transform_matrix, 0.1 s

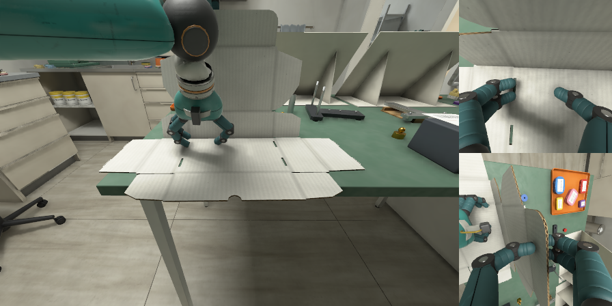R 648 44 240, 42 1 -91, 91 -1 42, 1, tips 0 -9 128, 12 9 131, -12 9 131. L 560 67 15, 43 7 -90, 1 -100 -7, 58, tips 0 37 137, 12 -38 139, -12 -38 139. Base. Head 0 32. Camera 197 0 203, 85 0 -52, 0 -100 0
right matrix: 0.002 0.908 0.420 0.648 1.000 -0.007 0.012 0.044 0.014 0.420 -0.907 0.240; gripper: 0.001; thumb: 0.000 -0.009 0.128; index: 0.012 0.009 0.131; middle: -0.012 0.009 0.131
left matrix: 0.905 0.013 0.426 0.560 -0.019 -0.997 0.071 0.067 0.426 -0.072 -0.902 0.015; gripper: 0.058; thumb: 0.000 0.037 0.137; index: 0.012 -0.038 0.139; middle: -0.012 -0.038 0.139
base: 0.000 0.000 0.000
head: 0.001 0.550

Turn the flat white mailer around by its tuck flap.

right matrix: 0.002 0.908 0.420 0.649 1.000 -0.007 0.011 0.044 0.013 0.420 -0.908 0.240; gripper: 0.000; thumb: 0.000 -0.003 0.127; index: 0.012 -0.002 0.123; middle: -0.012 -0.002 0.124
left matrix: 0.907 0.013 0.420 0.560 -0.022 -0.997 0.078 0.068 0.420 -0.080 -0.904 0.016; gripper: 0.060; thumb: 0.000 0.039 0.138; index: 0.012 -0.037 0.139; middle: -0.012 -0.037 0.139
